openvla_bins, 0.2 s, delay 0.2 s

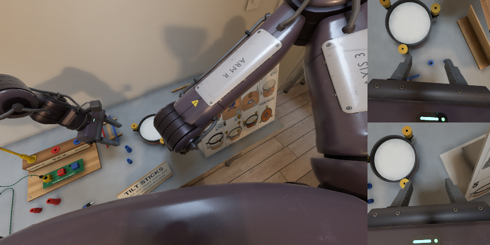R -16 42 550, -8 4 100, 99 -12 9, 66. L -249 44 535, 46 39 80, 12 87 -48, 66. Base. Camera 1426, 0 -53 -85

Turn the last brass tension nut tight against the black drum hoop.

131 133 125 125 129 130 152 126 132 124 127 129 112 153 128 128 128
